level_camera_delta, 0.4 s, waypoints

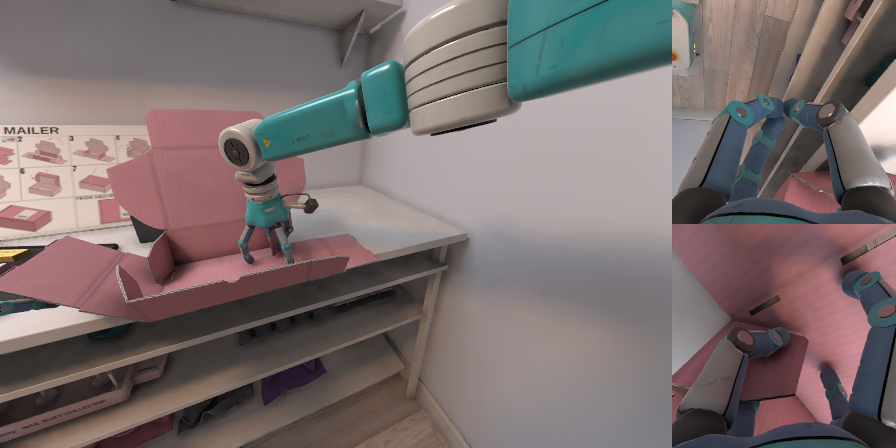R -126 233 422, 4 97 22, -81 16 -56, 48, tips 0 -4 121, 61 0 123, 0 58 123, -11 0 123. L -367 242 133, 2 96 27, -100 0 8, 4, tips 0 9 123, 9 0 123, 0 -9 123, -97 0 107. Base. Head -21 23. Camera 1057, 0 39 92, 100 0 0

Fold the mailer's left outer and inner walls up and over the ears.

R501512500502501499485t500508496i500500501m500501501r514500493 L532457518502503500499t500500500i499500500m500500500r498500499 B500500500
